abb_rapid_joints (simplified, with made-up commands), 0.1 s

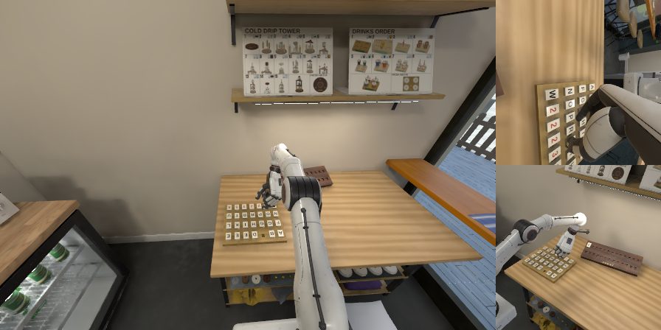R joints 6 59 50 -32 126 83, 692 26 97, 1 65 -76, -81 -44 -39, 24, tips 21 35 177, 21 99 178, 9 62 105, -14 57 94, -30 56 85. Torso joints 520. Base. Camera 31 150 805, 82 -6 -57, -7 -100 0
MoveAbsJ [5.5,59.4,49.6,-32.5,126.5,82.8], v10, fine, tool0;
g_MoveTo 24.2;
Set_thumb [20.9,34.7,176.7];
Set_index [21.2,98.7,178.4];
Set_middle [9.2,61.6,105.1];
Set_ring [-13.8,57.2,93.9];
Set_little [-29.8,55.6,84.5];
Set_torso [520.4];
Set_base [0.0,0.0,0.0];

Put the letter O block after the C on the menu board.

MoveAbsJ [2.8,60.6,47.7,-42.3,133.2,98.8], v400, fine, tool0;
g_MoveTo 23.7;
Set_thumb [21.0,34.2,176.7];
Set_index [20.9,98.0,178.3];
Set_middle [8.8,62.2,104.9];
Set_ring [-13.9,57.3,93.2];
Set_little [-29.4,55.7,84.5];
Set_base [0.1,0.0,0.0];
